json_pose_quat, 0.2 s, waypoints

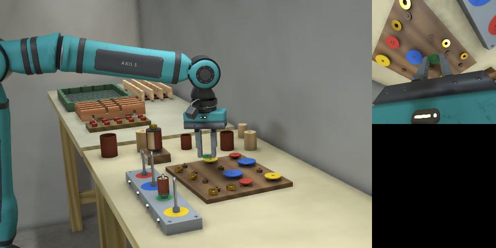R 648 -53 86, 0 1 -100, -92 40 0, 27. Camera 338 -1430 517, 18 95 -24, 98 -19 -5
{"arm": {"position": [0.648, -0.053, 0.086], "rotation": [0.004, -0.548, 0.837, 0.002], "gripper": 0.027}}

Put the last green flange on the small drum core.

{"arm": {"position": [0.597, -0.104, 0.103], "rotation": [0.000, -0.580, 0.815, 0.000], "gripper": 0.001}}
